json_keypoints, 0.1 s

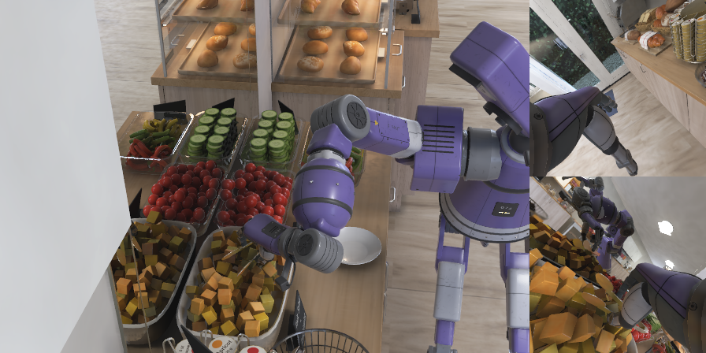R 405 -557 133, -44 -33 -83, -41 -75 52, 17, tips 15 24 125, 15 69 126, 6 44 74, -10 40 66. L 582 -2 287, 0 0 -100, -100 0 0, 96, tips 15 12 123, 21 -106 124, 4 -106 125, -13 -107 122. Camera 1505 -301 1063, -82 -17 -55, -18 98 -3
{"right": {"points": [458.5, -516.8, 233.2, 412.9, -542.6, 123.6, 397.5, -570.7, 143.1], "thumb": [15.2, 23.7, 124.5], "index": [15.2, 68.9, 125.6], "middle": [5.9, 43.6, 74.0], "ring": [-10.2, 40.2, 65.9]}, "left": {"points": [582.3, -1.5, 406.7, 524.3, -1.5, 286.7, 640.3, -1.5, 286.6], "thumb": [15.1, 12.0, 123.1], "index": [21.1, -105.7, 124.2], "middle": [4.0, -106.2, 125.3], "ring": [-12.5, -106.9, 121.5]}}

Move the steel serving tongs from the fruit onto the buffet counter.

{"right": {"points": [458.6, -516.9, 233.1, 411.5, -545.2, 125.3, 399.0, -568.2, 141.2], "thumb": [15.2, 29.3, 123.5], "index": [14.9, 65.7, 124.6], "middle": [5.9, 43.6, 71.5], "ring": [-10.2, 40.2, 63.8]}}
